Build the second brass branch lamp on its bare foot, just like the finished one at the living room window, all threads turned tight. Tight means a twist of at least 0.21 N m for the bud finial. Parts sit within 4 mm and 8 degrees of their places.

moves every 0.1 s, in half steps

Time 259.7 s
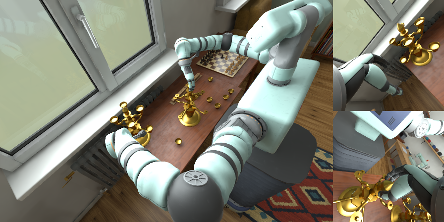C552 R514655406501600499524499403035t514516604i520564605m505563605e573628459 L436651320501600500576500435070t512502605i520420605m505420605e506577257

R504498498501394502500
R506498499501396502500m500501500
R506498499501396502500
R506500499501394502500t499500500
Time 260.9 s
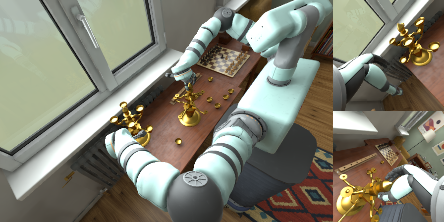C552 R514655406500600500547500588039t513513604i520565605m505565605e556584429 L436651320501600500576500435070t512502605i520420605m505420605e506577257

R505500502500396500500
R504500500500402500500
R504500498500420500500
R506500499500444500500
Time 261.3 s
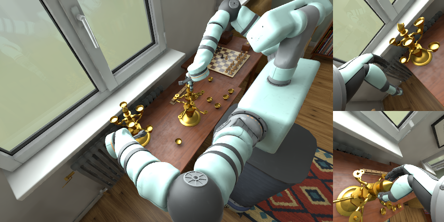C552 R514655406500600501482499598039t513513604i520565605m505565605e562577432 L436651320501600500576500435070t512502605i520420605m505420605e506577257

R504500500498472501500
hold
hold
hold
R504500500500500500500
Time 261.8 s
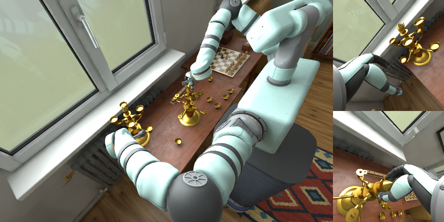C552 R514655406500600500474500597039t513513604i520565605m505565605e563576434 L436651320501600500576500435070t512502605i520420605m505420605e506577257

Rt500505500i500495500m500495500
hold
Rt500505500i500495500m500495500
R504500500500502500500t500504500i500495500m500495500
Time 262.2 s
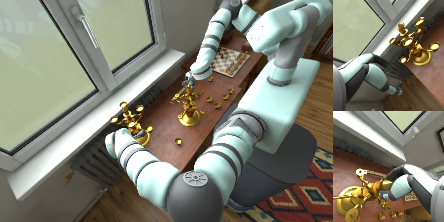C552 R514655406500600500474500597029t513518604i520560605m505560605e563576434 L436651320501600500576500435070t512502605i520420605m505420605e506577257

Rt500504500
R504500500500502500500i500498500m500499500
Rt501509498i499496499m500498499
R504500498500504500500t501515496i499493498m500495498
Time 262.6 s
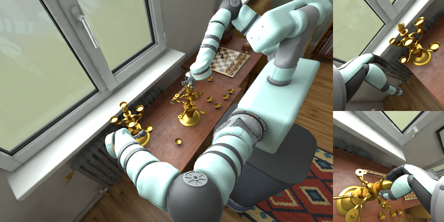C552 R514655406500600500476500597026t513519604i520558606m505558605e563576434 L436651320501600500576500435070t512502605i520420605m505420605e506577257

R504500498500518500500t501515496m500494498
R504500500501542502500t502516496i499490498m500492498e476522483
R503500501501570502500
R504500500500594500500
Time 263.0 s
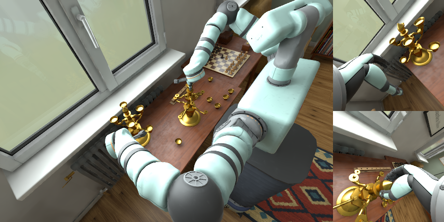C552 R514655406500600501516499599025t512520604i521557606m505557605e560579431 L436651320501600500576500435070t512502605i520420605m505420605e506577257

R504500500498610501500i498492498
R504502500498614501500t503514497m500494498
R504502500500614500500t503512497i499494498m500495498e470558495
R506500499500614500500t503511497
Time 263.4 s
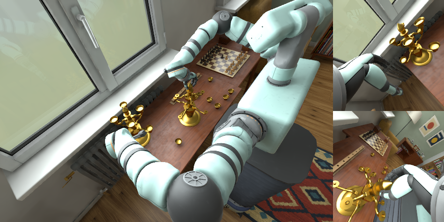C552 R514655406500600500585500552025t512520604i520558605m506558605e554587429 L436651320501600500576500435070t512502605i520420605m505420605e506577257

R507502501500614500500t503510498
R507502501500614500500t503511497
R507502501500614500500t503515496i499492498m499493497
R507502501500612500500t503516496e518590556
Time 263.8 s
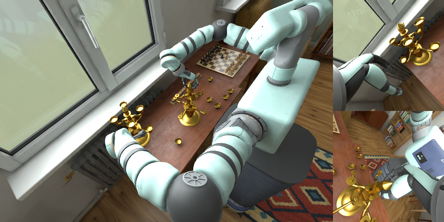C552 R514655406500600501595500469025t513520604i521558605m505557605e556601440 L436651320501600500576500435070t512502605i520420605m505420605e506577257

R507502501498614501500t503516496i498491498
R507502501498614501500
R505500502500614500500m500493498
R505500502500616500500
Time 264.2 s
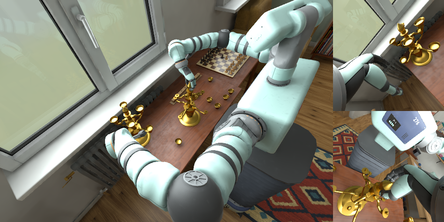C552 R514655406501600501538501408025t512520604i520558605m505557605e567621455 L436651320501600500576500435070t512502605i520420605m505420605e506577257

R505502502499616503500
R505502502499614503500
R507500501499614503500e549560517
R507500501499614503500
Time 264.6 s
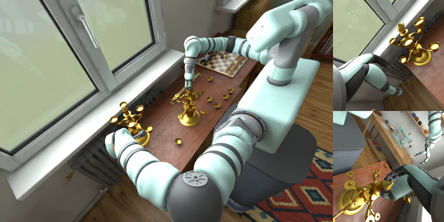C552 R514655406501600501454501411025t512521604i520558605m505558605e581635462 L436651320501600500576500435070t512502605i520420605m505420605e506577257

R504500500499602503500
R504500500499580503500
R504500500499550503500
R506500499499520503500t503514497i499491498m500493498
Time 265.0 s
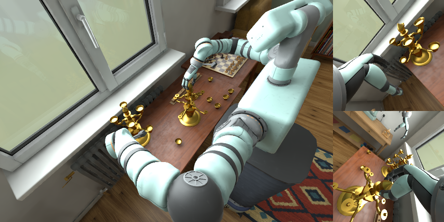C552 R514655406500600499416500445025t512521604i520558606m505557605e586639464 L436651320501600500576500435070t512502605i520420605m505420605e506577257

R506500499501504502500
hold
Rt503513497i499492498m500494498
R506500499501486502500t501506499i499496499m500497499
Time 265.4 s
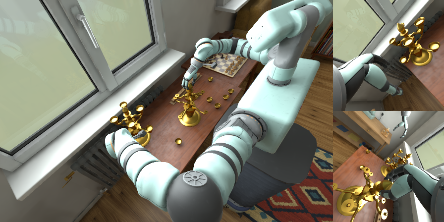C552 R514655406500600500417500445025t512521604i520558606m505558605e586639464 L436651320501600500576500435070t512502605i520420605m505420605e506577257

R504500500500464500500t500500499i500499500m500499500
R504500500500438500500t500499500i500501500m500501500
R506500499501414502500t500498500i500501500m500502500
R506500499501400502500t500498500i500502500m500502500
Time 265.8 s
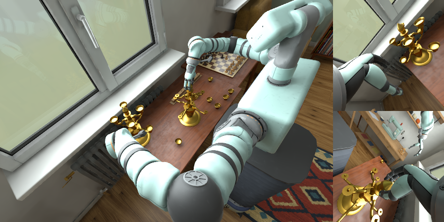C552 R514655406500600500455500411029t513519604i520560606m505560606e584636464 L436651320501600500576500435070t512502605i520420605m505420605e506577257

R504500498500396500500t500497500i500502500m500502500e436458472
R502498499500394500500t500495500i500505500m500505500
R502498499500394500500
R504498498500394500500
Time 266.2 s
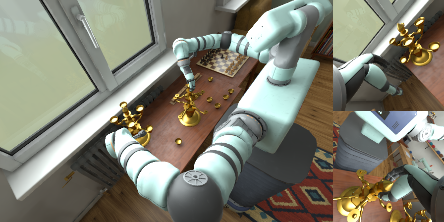C552 R514655406501600500533500406038t512514604i520565606m505565606e572625458 L436651320501600500576500435070t512502605i520420605m505420605e506577257

R505500497501394502500
R506500499501394502500
R508500498501394502500
R508500498501396502500
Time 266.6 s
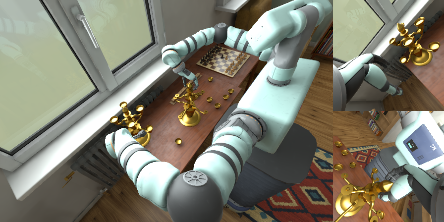C552 R514655406500600499591499458039t512514604i520566606m505566606e559608446 L436651320501600500576500435070t512502605i520420605m505420605e506577257

R506500499503394501500
R507500501503394501500
R507500501503394501500
R507500501501392502500
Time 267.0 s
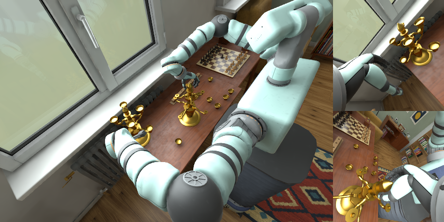C552 R514655406501600499593500536040t512514604i520566606m505566606e554592432 L436651320501600500576500435070t512502605i520420605m505420605e506577257

R505500502501394502500e494462458
R505500502503394501500
R505500502503394501500
R504500500500396500500e513478504
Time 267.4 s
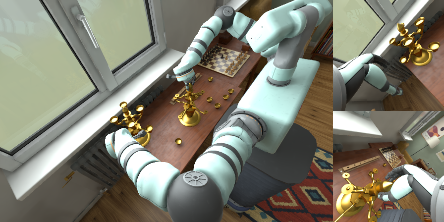C552 R514655406500600501538499592040t512514604i520566606m505566606e556582428 L436651320501600500576500435070t512502605i520420605m505420605e506577257

R506500499500396500500
R504500500498408501500
R504500500498432501500
R504498500500458500500
